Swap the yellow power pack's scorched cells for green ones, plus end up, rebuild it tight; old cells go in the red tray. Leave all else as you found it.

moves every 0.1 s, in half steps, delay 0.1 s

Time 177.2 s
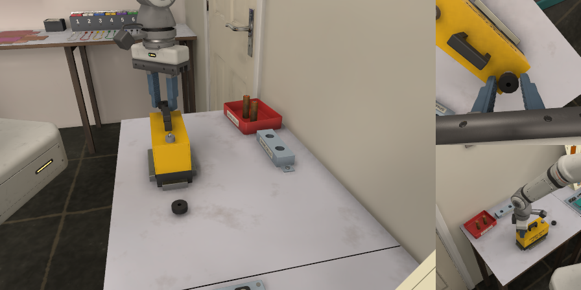C529 R471564408500600500405500530033e417438375

R502500499500382500500
R500500500501382502500
R500500500501382502500
R500498500501382502500
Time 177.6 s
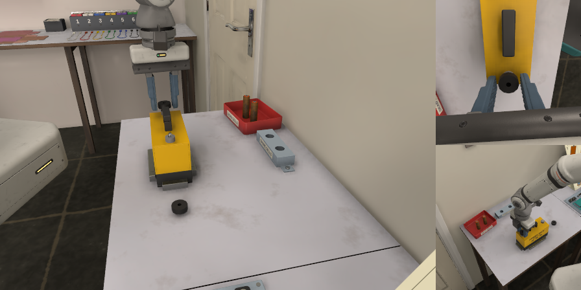C529 R471564408500600500413500450033e417438375

R500500500500380500500
R500500500500380500500
R500500500502382499500
R500498500501382502500
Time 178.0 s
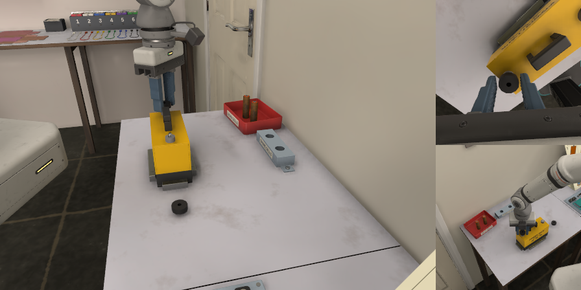C529 R471564408500600500479500402033e417438375

R500500500501382502500
R500500500500382500500
R500500500502382499500
R498498501500380500500
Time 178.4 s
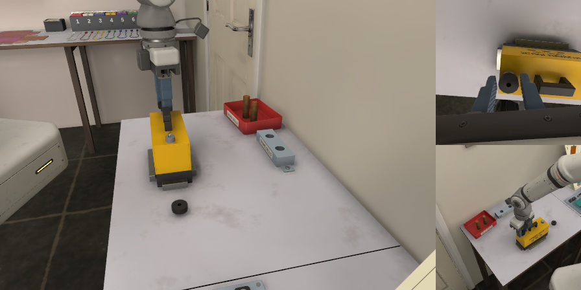C529 R471564408500600500558500419033e417438375

R500500500501380502500
R500500500501382502500
R499500498500382500500
R500498500500382500500
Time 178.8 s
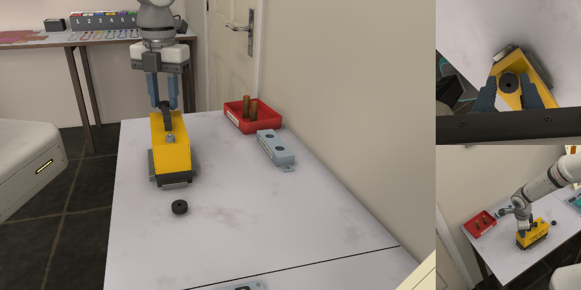C529 R471564408499600500599501488033e417438375

R500498500500382500500
R500500500503382501500
R500500500503382501500
R500500500500382500500
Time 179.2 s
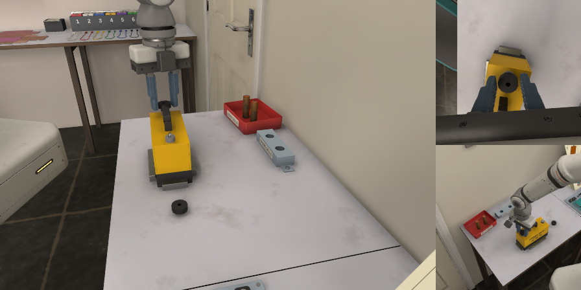C529 R471564408500600500576500566033e417438374

R500500500500384500500
R500500500500400500500
R500500500502422499467
R500500500502454499500
